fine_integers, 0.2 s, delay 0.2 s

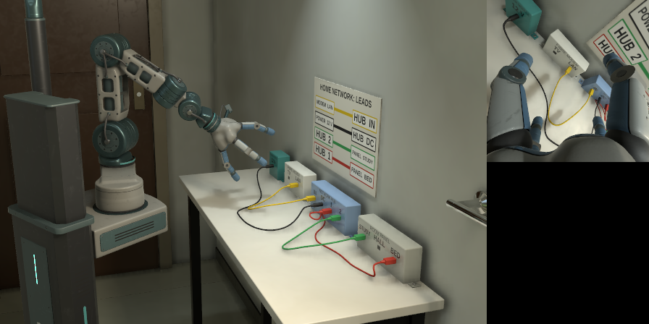R 466 -157 163, 66 -39 -64, -52 -86 -1, 160, tips 0 -90 158, 91 0 158, 0 90 158, -91 0 158. Base. Camera -939 -1351 666, 72 63 -28, 66 -75 0
46616,-15743,16251,25616,-7179,11992,16040,0,-9043,15797,9053,0,15754,0,8988,15782,-9062,0,15798,0,0,0

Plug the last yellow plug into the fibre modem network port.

46277,-15495,16545,25632,-7179,11978,16040,0,-9354,15744,9386,0,15693,0,9326,15721,-9398,0,15742,2,0,0
